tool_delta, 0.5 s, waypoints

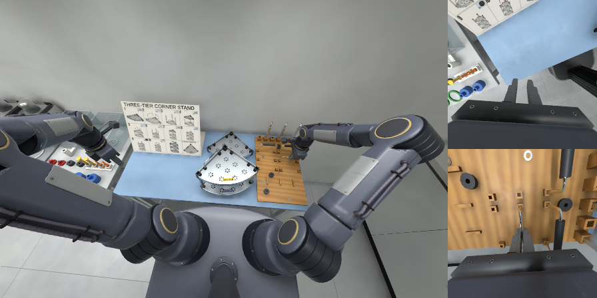R 378 726 419, 0 100 0, 8 0 100, 3. L -447 554 303, 0 100 0, 82 0 -57, 20. Base. Camera 785, 0 84 55, 100 0 0

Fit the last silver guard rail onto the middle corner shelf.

R513496457500500503497 L500500500500500500500 B500500500
